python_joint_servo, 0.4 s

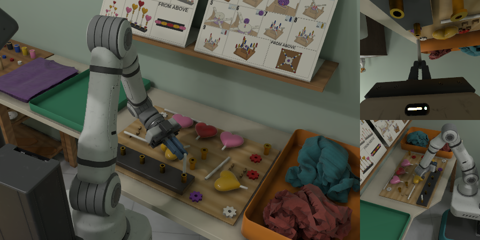R joints -11 20 134 128 -82 -21, 344 -124 919, -34 -86 -38, 93 -37 1, 8. Torso joints 391. Base. Camera -497 -480 1685, 75 33 -57, 41 -91 2
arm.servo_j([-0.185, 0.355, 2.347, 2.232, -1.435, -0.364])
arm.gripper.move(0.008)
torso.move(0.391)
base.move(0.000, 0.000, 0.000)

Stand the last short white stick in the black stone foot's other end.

arm.servo_j([-0.183, 0.372, 2.343, 2.235, -1.441, -0.360])
arm.gripper.move(0.000)
